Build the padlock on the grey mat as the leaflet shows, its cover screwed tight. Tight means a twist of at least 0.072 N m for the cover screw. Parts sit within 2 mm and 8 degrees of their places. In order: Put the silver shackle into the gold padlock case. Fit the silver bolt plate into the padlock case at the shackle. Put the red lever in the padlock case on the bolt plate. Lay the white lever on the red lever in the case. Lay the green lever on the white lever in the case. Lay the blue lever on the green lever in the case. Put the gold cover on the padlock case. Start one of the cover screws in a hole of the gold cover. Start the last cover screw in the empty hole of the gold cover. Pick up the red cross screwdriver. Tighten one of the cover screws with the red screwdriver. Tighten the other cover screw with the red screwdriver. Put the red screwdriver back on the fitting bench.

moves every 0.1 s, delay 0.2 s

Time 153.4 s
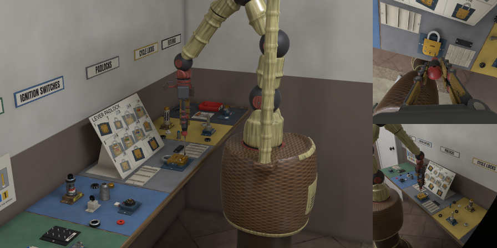C520 R496672740500600500510500600030e558527703

R503497500499452500500
R503498501499448500500
R502498501499447501500
R501498501499446501500
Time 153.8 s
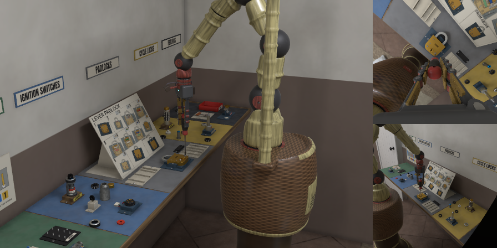C520 R497671740500600500452500588030e558527703

R501498501500446500500
R502499501500446500500
R502499501500446500500
R501498501499447500500
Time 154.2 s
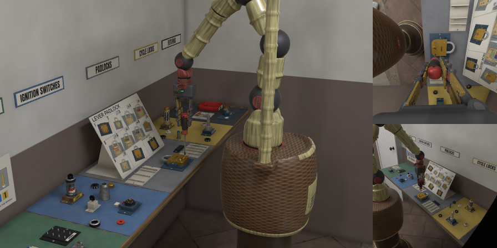C520 R497671741500600500403500526030e559527703

R501498501499447500500
R501498501500446500500
R501499501500446501500
R500498501499446500500
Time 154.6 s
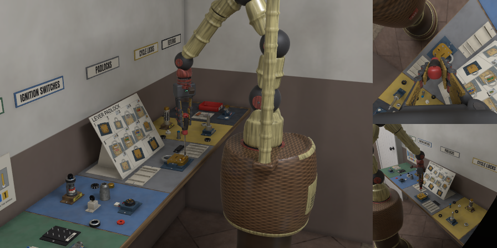C520 R497671741500600500414500448030e559527703

R500498501499447500500
R500498501500447500500
R501499500500446501500
R501499499500446501500
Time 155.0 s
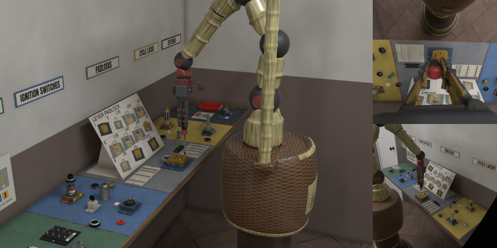C520 R496671741500600500478500402030e558527703

R500498500500446500500
R500498500500446500500
R500499500499446500500
R501499499499447500500
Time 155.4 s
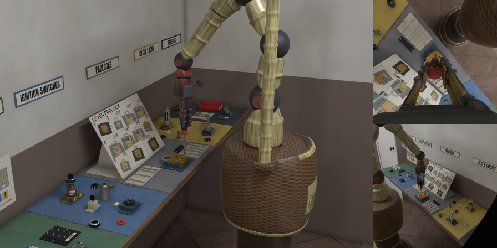C520 R496671741500600500556500417030e558527703

R501498499500448500500
R501498499500456501500
R501498499500468501500
R501498500500482500500
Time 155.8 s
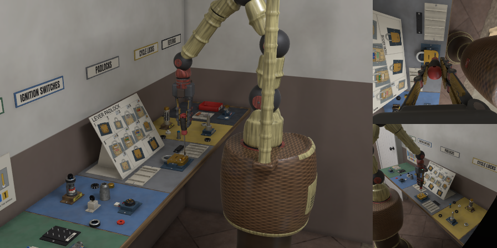C520 R496671741500600500598500481030e558527703

hold
hold
hold
R502501500500506500500
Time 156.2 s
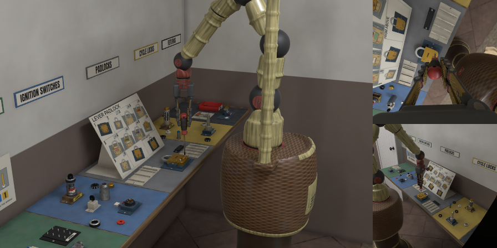C520 R496671741500600500600500504030e558527703

R502503500500513500500
R502502500500520500500
R502500501500527500500
R502500501500538500500
